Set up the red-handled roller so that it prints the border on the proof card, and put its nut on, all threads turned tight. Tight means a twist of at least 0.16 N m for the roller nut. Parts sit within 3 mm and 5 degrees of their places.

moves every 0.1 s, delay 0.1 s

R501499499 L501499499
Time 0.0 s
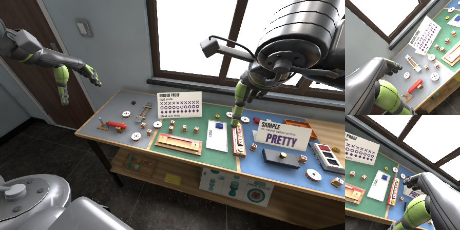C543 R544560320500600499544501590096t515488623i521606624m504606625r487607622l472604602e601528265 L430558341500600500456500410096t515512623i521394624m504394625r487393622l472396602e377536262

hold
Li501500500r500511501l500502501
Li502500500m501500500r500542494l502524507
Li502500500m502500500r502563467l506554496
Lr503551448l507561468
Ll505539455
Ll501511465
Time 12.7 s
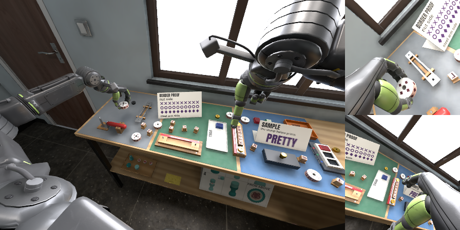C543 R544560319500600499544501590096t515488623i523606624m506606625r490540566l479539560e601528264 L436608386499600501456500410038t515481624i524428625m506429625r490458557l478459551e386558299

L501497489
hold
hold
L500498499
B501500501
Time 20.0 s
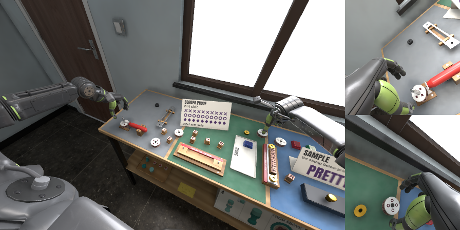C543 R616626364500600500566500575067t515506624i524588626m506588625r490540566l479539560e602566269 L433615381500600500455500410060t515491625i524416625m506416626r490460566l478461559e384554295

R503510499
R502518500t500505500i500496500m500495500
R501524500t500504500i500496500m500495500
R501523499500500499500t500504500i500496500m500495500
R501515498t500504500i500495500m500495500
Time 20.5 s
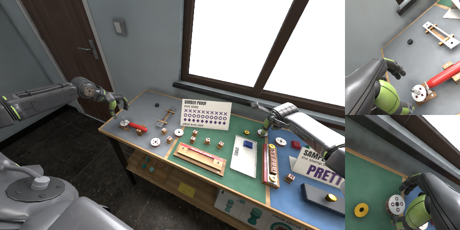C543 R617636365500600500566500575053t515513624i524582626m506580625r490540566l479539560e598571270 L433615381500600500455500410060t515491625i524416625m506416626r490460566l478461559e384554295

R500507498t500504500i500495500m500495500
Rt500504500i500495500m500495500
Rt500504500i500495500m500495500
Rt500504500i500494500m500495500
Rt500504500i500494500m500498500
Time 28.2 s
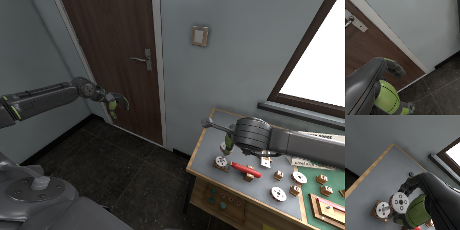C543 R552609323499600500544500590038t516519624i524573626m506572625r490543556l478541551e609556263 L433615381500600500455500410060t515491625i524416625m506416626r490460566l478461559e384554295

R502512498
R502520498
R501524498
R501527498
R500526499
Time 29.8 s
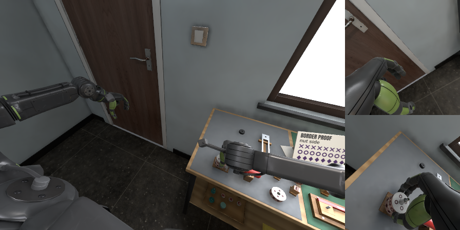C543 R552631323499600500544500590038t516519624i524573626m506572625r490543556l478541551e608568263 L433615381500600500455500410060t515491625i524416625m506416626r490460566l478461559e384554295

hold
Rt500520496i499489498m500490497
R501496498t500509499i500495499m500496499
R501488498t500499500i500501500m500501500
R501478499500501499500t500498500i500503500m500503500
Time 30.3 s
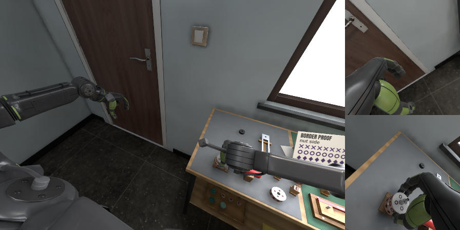C543 R552629323499600500544500590040t515518625i524573626m506572626r490543556l478541551e609567263 L433615381500600500455500410060t515491625i524416625m506416626r490460566l478461559e384554295

R505467498500505499500t500496500i499505500m500505500
R512461496500510500500t500488500i500513500m500514500r500499502l500499502
R527469493500513500500t500488500i500513500m500514500r500498506l501498505
R542481490500514500500r500499504l500499504
R550491488500514500500t500497500r500497504
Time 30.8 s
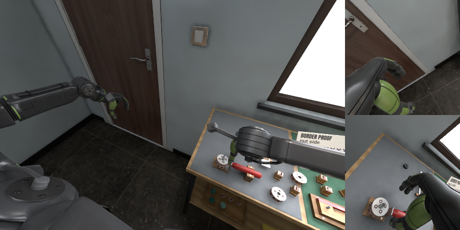C543 R564614320500600500560500580067t515505625i524588626m506588626r490541560l478540555e614558258 L433615381501600500455500410060t515491625i524416625m506416626r490460566l478461559e384554295

R551497488500514500500r500498504l500500502
R551499488500515500500
R551499488500515500500
R550499488500514500500r500500502l501500502
R550499488500514500500
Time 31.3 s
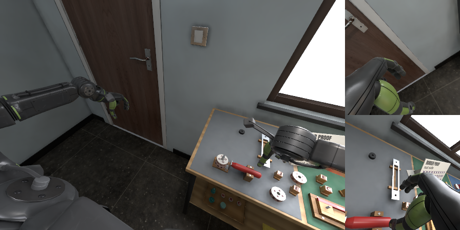C543 R591613315500600500579500561069t515505625i524588626m506588625r490539564l478540557e624557242 L433615381501600500455500410060t515491625i524416625m506416626r490460566l478461559e384554295

R551499488500514499500r500501501
R551499488500514499500r500501501l500500501
R550502488500515500500
R548507488500515500500
R541518490500514499500
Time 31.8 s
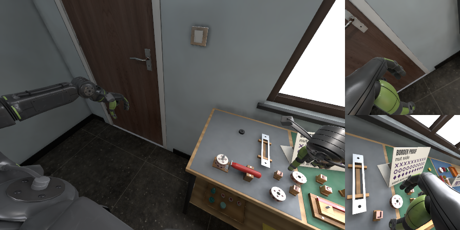C543 R615614310500600500592500540069t515505625i524588626m506588625r490540566l478540559e628557232 L433615381500600500455500410060t515491625i524416625m506416626r490460566l478461559e384555295

R531526492501512499500l501499501
R517526495501509499500 L500499499
R506520498500506500500
R501510499500503500500
R500503499
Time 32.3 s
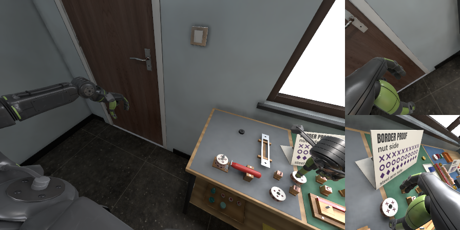C543 R626626307500600500597500523069t515505625i524588626m506588625r490540566l479539560e628563230 L433615381500600500455500410060t515491625i524416625m506416626r490460566l478461559e384554295

hold
hold
R500505499t500504500i500496500m500495500
R499513500500501500500
R499520500i500496500m500495500
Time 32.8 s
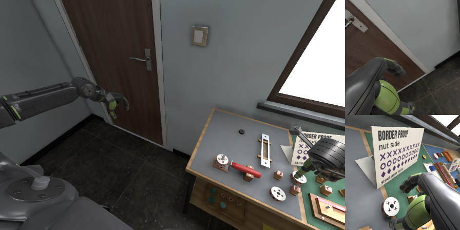C543 R626628307500600500597500523065t515506625i524587626m506586626r490540566l479539560e628563230 L433615381500600500455500410060t515491625i524416625m506416626r490460566l478461559e384554295

R499522500t500503500i500496500m500495500
R500519499t500503500i500496500m500495500
R501511498t500503500i500495500m500495500
R501504498t500504500i500495500m500495500
Rt500504500i500495500m500495500
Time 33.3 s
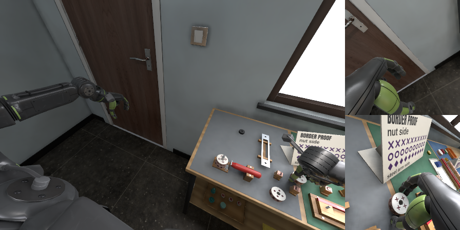C543 R626638308500600500597500522052t515512625i524579626m506578626r490540566l479539560e627567232 L433615381500600500455500410060t515491625i524416625m506416626r490460566l478461559e384554295

R500499499t500504500i500495500m500494500
Rt500504500i500494500m500494500
Rt500505500i500494500m500494500
Rt500505500i500494500m500494500
Rt500501500i500499500m500499500
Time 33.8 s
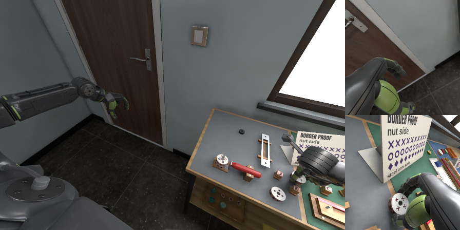C543 R626637308500600500598500522040t515515625i524571626m506570626r490540566l479539560e627567232 L433615381500600500455500410060t515491625i524416625m506416626r490460566l478461559e384554295

Rt501509499i500496499m500496498r500500499l500500499
Rt501518497i499493498m500493497r500500497l500500497
Rt502524495i499489497m500490496
R501498499r500500497l501500497
R501489499t502524494i499488497m499488496r500500497l501501497
R500477499500499500500t501523495
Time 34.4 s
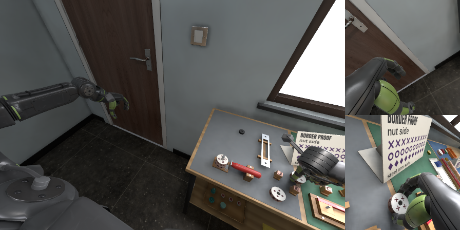C543 R626637308500600500597500522037t515517625i524571625m507569625r490540563l479539557e627567232 L433615381500600500455500410060t515491625i524416625m506416626r490460566l478461559e384554295

R497463500500497501500r500500497l500500498
R491455501500494501500r500500497l500500498
R476459504500489500500
R462469507500485500500
R452481510500483500500t502523495r500501498l500501498
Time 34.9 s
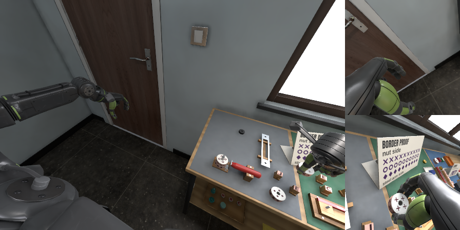C543 R621619309500600500595500531037t515517624i524571625m506569625r490540559l479540553e628560230 L433615381500600500455500410060t515491625i524416625m506416626r490460566l478461559e384554295

R448489511500482500500
R447494511500482500500
R447495511500483501500r499501499l500501499e490495525
R447495511500483501500
R447494511500483500500
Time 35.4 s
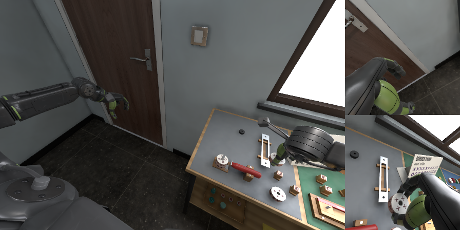C543 R590614315500600500578500563037t515517624i524571625m506569625r490541557l478541551e623558244 L433615381500600500455500410060t515491625i524416625m506416626r490460566l478461559e384554295

R446495510500483500500r500502499
R447495510500483501500
R449495510500483501500
R453495510500484501500
R464496507501488500500
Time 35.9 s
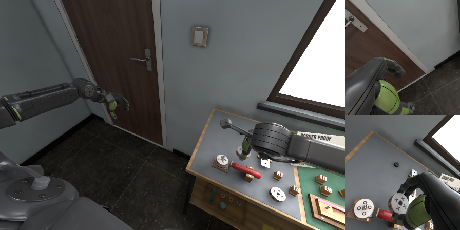C543 R562611321500600500554500584037t515517624i524571625m506569625r490543556l478541551e613557260 L433616381500600500455500410060t515491625i524416625m506416626r490460566l478461559e384555295

R476497504501492500500
R488498501
R497498500500499501500
hold
hold
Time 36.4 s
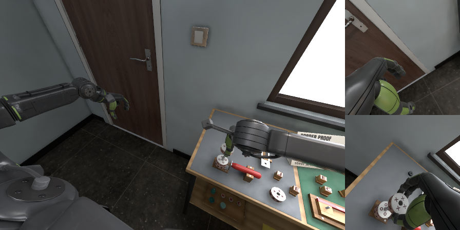C543 R553610323500600500545500589037t515517624i524571625m506569625r490543556l478541551e610557263 L433615381500600500455500410060t515491625i524416625m506416626r490460566l478461559e384555295

R501506498
R501513497
R501520497
R501524498
R501525499
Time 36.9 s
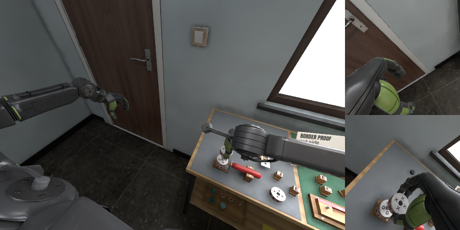C543 R553617323499600500545500589037t515518624i524571625m506569625r490543556l478541551e609561263 L433615381500600500455500410060t515491625i524416625m506416626r490460566l478461559e384555295

R500522499501499499500
R500517499
R500511499500500500500
hold
hold
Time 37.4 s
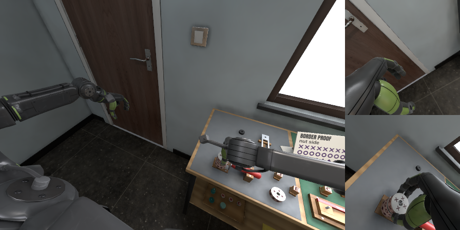C543 R553627323500600500545500589037t515517624i524571625m506569625r490543556l478541551e609566263 L433615381500600500455500410060t515491625i524416625m506416626r490460566l478461559e384555295

Rt503524495i498487497m500489497
hold
Rt502518497i498490498m500492498
Rt500506499i500497499m500497499
R500496499t499499500i500501500m500501500
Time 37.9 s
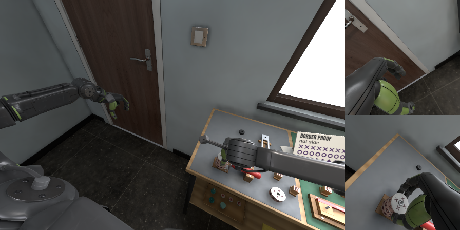C543 R553627323500600500545500589038t516517625i524571625m506569626r490543556l478541551e609566263 L433615381500600500455500410060t515491625i524416625m506416626r490460566l478461559e384555295

R500488499t499497500i500503500m500503500
R502479500500501500500t500496500i500505500m500505500
R511473509t500492500i500511500m500513499r500498504l500499504
R521472521500501500500t500495500i500508500m500510500r500499504l500499503
R530481531500502500500t500499500r500498507l501498506
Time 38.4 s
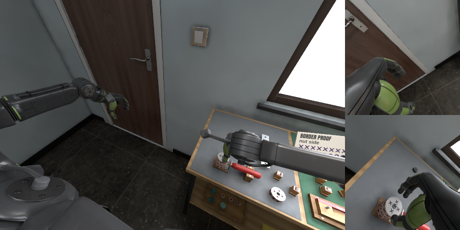C543 R556618326500600500546500589054t515510625i524579625m506579625r490542558l478541553e610560262 L433615381500600500455500410060t515491625i524416625m506416626r490460566l478461559e384555295

R535490536t500502500m500501500l500500503
R537496537500502500500r500500504l500500503
R537498537501502500500r500500502l500500502
R536499538501502500500t500501500r500500502
R536500538501502500500
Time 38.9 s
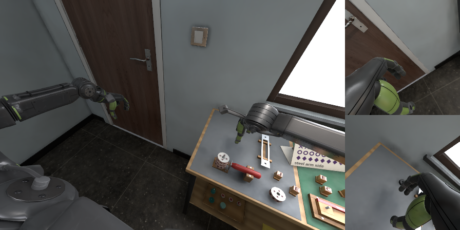C543 R572614344500600500549500587056t515511625i524582625m506582625r490541564l478540557e610558263 L433615381500600500455500410060t515491625i524416625m506416626r490460566l478461559e384555295

R535502538501502500500r500500502l501500501
R535507536501502500500
R530517531
R523526523501501499500l500499501
R512528512501502499500
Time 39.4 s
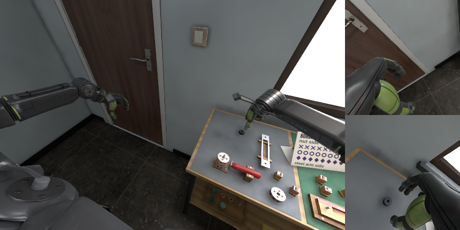C543 R592619366499600500552501586055t515512625i524582625m506582625r490541566l479540559e600563271 L433615381500600500455500410060t515491625i524416625m506416626r490460566l478461559e384554295

R504522504
R500512500
R500504498
R500500498500500500500
hold
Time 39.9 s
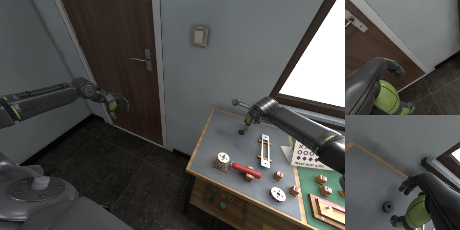C543 R594627368500600500553500585055t515512625i524582625m506582625r490541566l478539560e598566272 L433615381500600500455500410060t515491625i524416625m506416626r490460566l478461559e384554295

hold
hold
hold
R498505499t500505500i500495500m500495500
R496512500
R496519499i500495500m500495500
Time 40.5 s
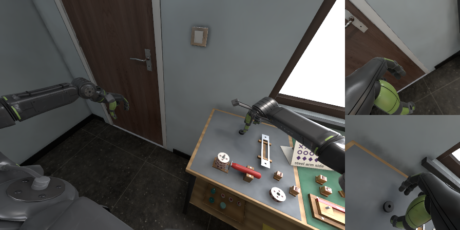C543 R593629368500600500553500585050t515514625i524579625m506579625r490541566l478539560e596567273 L433615381500600500455500410060t515491625i524416625m506416626r490460566l478461559e384554295

R498522499t500504500i500495500m500495500
R500519498t500504500i500495500m500495500
R500511499t500504500i500495500m500495500
R501504499t500505500i500495500m500495500
Rt500505500i500495500m500495500
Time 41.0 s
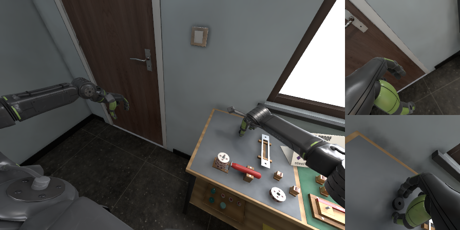C543 R592638369500600500553500585037t515520625i524572625m506572625r490541566l478539560e594572273 L433615381500600500455500410060t515491625i524416625m506416626r490460566l478461559e384554295

Rt500505500i500495500m500495500
Rt500505500i500495500m500495500
Rt500506500i500495500m500495500
Rt500506500i500494500m500495500
Rt500506500i500494500m500495500
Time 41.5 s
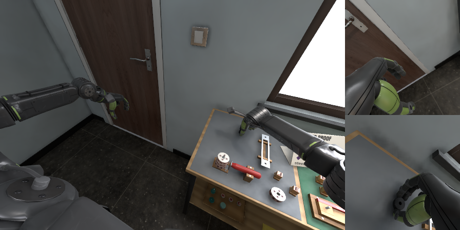C543 R592638369500600500553500585024t515526625i524565626m506565625r490541566l478539560e594572273 L433615381500600500455500410060t515491625i524416625m506416626r490460566l478461559e384554295

Rt500504499i499498499m500499499
Rt501510497i499497498m500497498r500500498l500501499
Rt501515495i498495497m500495497r500500497l501500497
R500499498t501516495i499493498m500493497l501501497
Rt501515496i499492498r500500497
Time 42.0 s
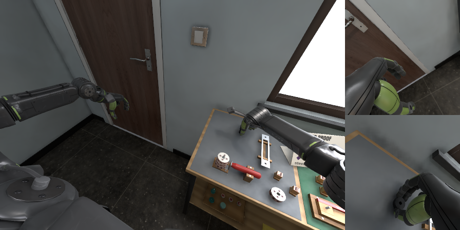C543 R592639369500600500553500585019t515528624i524563625m506563625r490541564l479539558e594572273 L433615381500600500455500410060t515491625i524416625m506416626r490460566l478461559e384554295

Rr500500497l501500497
R500497499l500500498
R500488499r500500497l500500498
R500476498500499500500r500500497l500500498
R499463497500497500500
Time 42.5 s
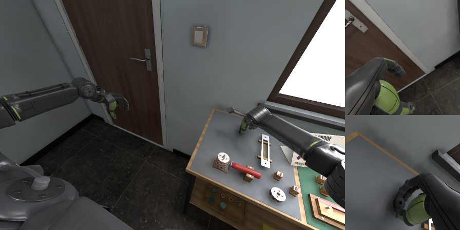C543 R592637369500600500553500585019t515529624i524563625m506563625r490540561l479540555e595571273 L433615381500600500455500410060t515491625i524416625m506416626r490460566l478461559e384554295

R495455493500494500500t502514496r500501497l500501498
R486458482500489500500
R476468471500484500500
R470480463500482501500r499501499l500501499e526493478
R466489460499482501500
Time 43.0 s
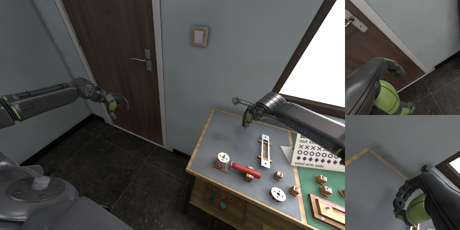C543 R585616360501600501535499593019t515529624i524563625m506563625r490541557l478541552e608560264 L433615381500600500455500410060t515491625i524416625m506416626r490460566l478461559e384555295

R465495458499481500500
R464496459500481500500r500501499
R464497459499481501500
R465497459499481501500
R466497460499482500500
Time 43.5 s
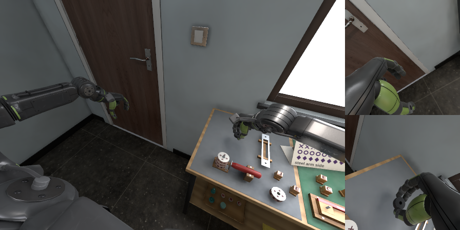C543 R566613338500600501501499600019t515529624i524563625m506563625r490543556l478541551e617558254 L433615381501600500455500410060t515491625i524416625m506416626r490460566l478461559e384554295

R468497462499483500500
R475497470499487501500
R483498480500491501500
R491499489
hold
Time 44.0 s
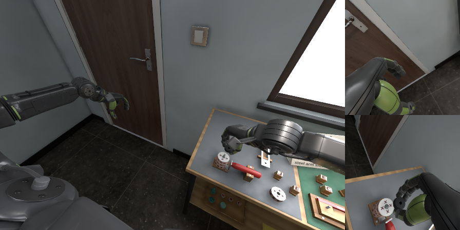C543 R552611323500600501477499597019t515529624i524563625m506563625r490543556l478541551e619558251 L433615381500600500455500410060t515491625i524416625m506416626r490460566l478461559e384555295

hold
R501499499499499500500
hold
R500499499500500500500
hold
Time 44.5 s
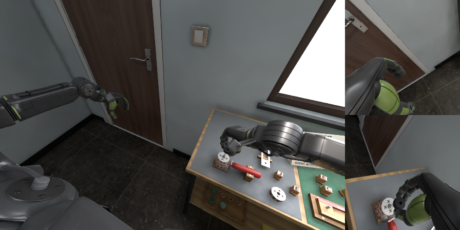C543 R552612323500600500477500597019t515529624i524563625m506563625r490543556l478541551e619557251 L433615381500600500455500410060t515491625i524416625m506416626r490460566l478461559e384554295

hold
R500505500
R500511500501500501500
R500515500
R500515499
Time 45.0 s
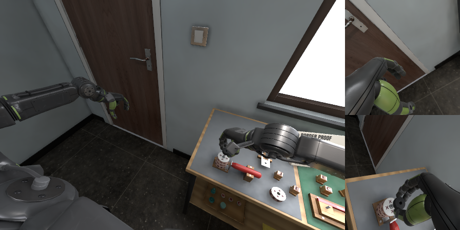C543 R552616323499600500477500597019t515529624i524563625m506563625r490543556l478541551e619560251 L433615381500600500455500410060t515491625i524416625m506416626r490460566l478461559e384554295

R500512499t503514496
R500508499
R500507499
R500506499
hold
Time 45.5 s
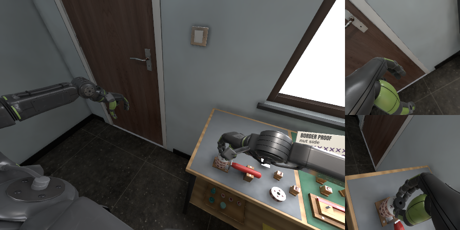C543 R552621323499600500477499597019t516528624i524563625m506562625r490543556l478541551e618563251 L433615381500600500455500410060t515491625i524416625m506416626r490460566l478461559e384554295

R501501499
hold
hold
R500500499500508500500
R500500499500517500500
R500500498500527500500
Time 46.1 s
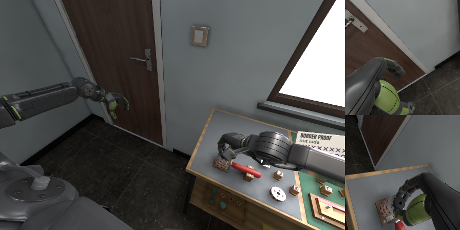C543 R552621324499600501485499599019t516528624i524562625m506562625r490543556l478541551e617565253 L433615381500600500455500410060t515491625i524416625m506416626r490460566l478461559e384555295

R501500498500537500500
R500500499500547500500
R500500499500553500500
R500500498500555500500e463497537
R500500498500555500500e460477538
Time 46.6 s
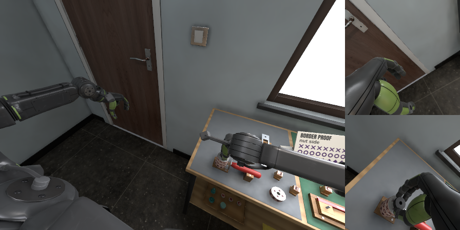C543 R552622323499600500559500581019t515528624i524562625m506562625r490543556l478541551e604568267 L433615381500600500455500410060t515491625i524416625m506416626r490460566l478461559e384555295

R500499499500556500500e458469535
R500499499500556500500e457469530
R500499498500555500500e459471523 Le500501500
R500499498500555500500e462476518
R500499499500556500500e471501513
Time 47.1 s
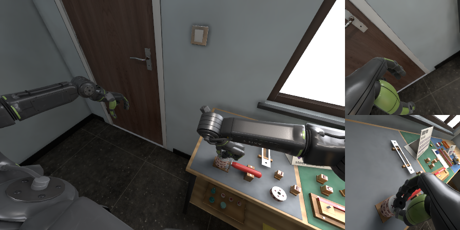C543 R552621323500600501600501492019t515528624i524562625m506563625r490543556l478541551e584552281 L433614381500600500455500410060t515491625i524416625m506416626r490460566l478461559e384554295

R501499499500556501500
R501500498500555501500
R501500498500554500500e489510503
R501500498500554501500
R501500499500555501500
